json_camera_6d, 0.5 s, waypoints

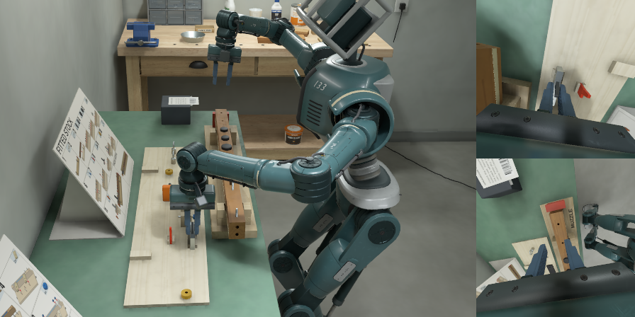R -57 -266 1901, -11 92 37, 99 7 12, 35. L -117 181 1418, -4 88 47, -100 0 -9, 10. Base. Camera 1733, 3 -88 -47
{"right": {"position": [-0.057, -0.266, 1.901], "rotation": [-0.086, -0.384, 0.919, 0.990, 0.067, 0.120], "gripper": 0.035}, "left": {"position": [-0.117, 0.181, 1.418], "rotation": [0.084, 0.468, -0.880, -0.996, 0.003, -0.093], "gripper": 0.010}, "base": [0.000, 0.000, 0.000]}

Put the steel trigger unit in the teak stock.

{"right": {"position": [-0.057, -0.266, 1.901], "rotation": [-0.092, -0.392, 0.915, 0.991, 0.058, 0.125], "gripper": 0.035}, "left": {"position": [-0.099, 0.117, 1.417], "rotation": [0.088, 0.468, -0.879, -0.995, 0.009, -0.095], "gripper": 0.000}, "base": [0.000, 0.000, 0.000]}
